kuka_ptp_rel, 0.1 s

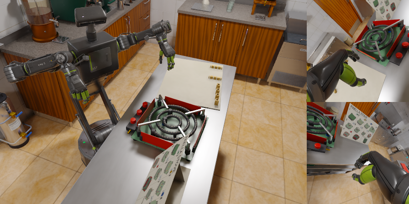R joints 130 67 -97 115 89 -85 49, 440 -282 1167, 0 0 -100, 100 0 0, 24, tips 15 28 125, 23 66 125, 6 66 125, -10 40 66, -22 39 59. L joints 126 66 -93 115 88 -86 49, 441 272 1167, 0 -1 -100, -100 2 0, 70, tips 15 -4 124, 24 -89 125, 7 -90 125, -10 -40 66, -21 -39 59. Torso joints 411. Base. Camera 1362 -596 1948, -58 49 -65, 63 78 3

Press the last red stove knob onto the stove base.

R: GRIP(23.9)
L: PTP_REL {A1 0.01, A2 0.11, A3 0.07, A4 0.15, A5 0.03, A6 -0.07, A7 0.04}
